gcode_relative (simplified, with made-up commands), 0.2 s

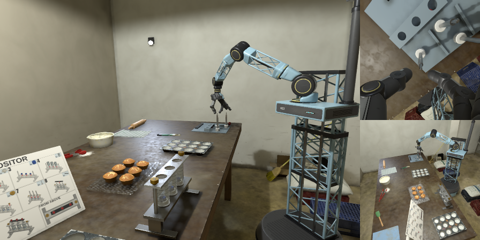R 228 -781 199, 0 0 -100, -100 -4 0, 30, tips 0 -27 176, 30 123 158, 0 26 178, -30 123 159. Base. Camera 1370 1094 566, -37 -91 -20, -92 38 -3

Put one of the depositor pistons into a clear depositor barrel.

G91 G1 X0.2 Y0.8 Z-20.3
